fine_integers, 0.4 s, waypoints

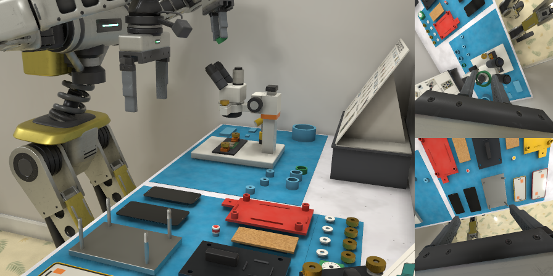R 380 -300 1037, 0 0 -100, 0 -100 0, 110. L 335 239 1118, 18 -22 -96, -74 62 -28, 33. Base. Camera 774 -1021 1211, -34 89 -30, 93 36 1
38021,-30007,103651,-31405,9,17,11000,33543,23922,111787,-12757,27549,-4300,3276,0,0,0

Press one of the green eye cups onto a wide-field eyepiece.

38026,-29992,103681,-31414,8,5,11000,28325,28798,110806,-7086,29247,-4525,2673,16,-1,0
